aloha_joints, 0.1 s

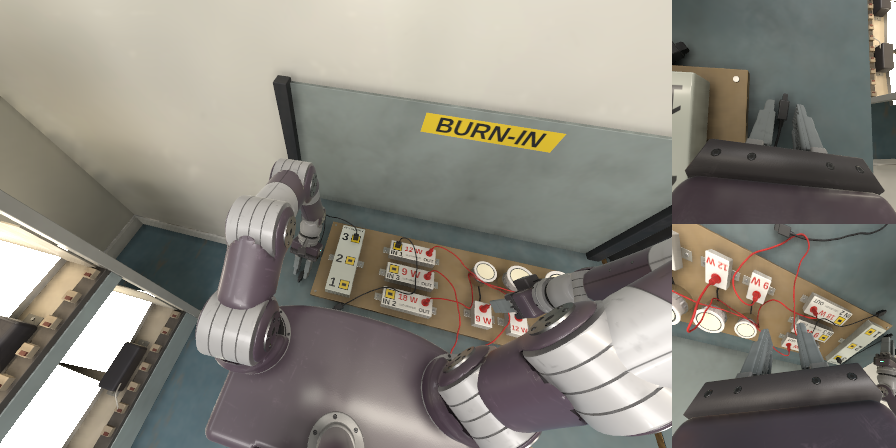R joints 41 18 6 141 45 17 -120, 288 -326 262, 17 13 -98, -58 82 0, 36. L joints 3 63 35 69 -8 48 -3, 324 224 28, -57 8 -82, 14 99 1, 28. Torso joints 829. Base. Camera 10 17 891, 52 14 -84, 25 -97 0
[0.044, 1.104, 0.608, 1.198, -0.146, 0.838, -0.049, 0.30, 0.720, 0.322, 0.099, 2.462, 0.794, 0.297, -2.101, 0.38, 0.829, 0.000, 0.000, 0.000]

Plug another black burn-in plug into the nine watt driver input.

[0.048, 1.148, 0.595, 1.164, -0.142, 0.853, -0.057, 0.30, 0.721, 0.322, 0.099, 2.462, 0.794, 0.297, -2.101, 0.38, 0.829, 0.000, 0.000, 0.000]
